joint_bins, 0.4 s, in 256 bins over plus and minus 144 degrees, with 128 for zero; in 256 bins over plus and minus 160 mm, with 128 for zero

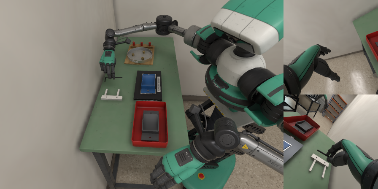R joints 105 66 -96 77 142 -67 -73, 563 -287 131, 9 27 -96, 28 92 28, 2, tips 15 38 125, 24 55 126, 6 55 125, -10 42 59, -22 41 53. L joints 98 83 -72 129 74 -77 46, 463 279 169, 0 0 -100, -100 1 0, 96, tips 15 10 124, 21 -102 125, 4 -104 125, -12 -104 121, -28 -102 104. Torso joints 212. Base. Camera 594 440 695, -18 -68 -71, -96 28 -2

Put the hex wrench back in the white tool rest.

111 127 139 122 132 129 118 0 128 128 128 128 128 128 128 128 128 128 128 128 128 128 128 128 128 128 128 128 128 128 255 128 128 128 128 128 128 128 128 128 128 128 128 128 128 128 128 128 128 128
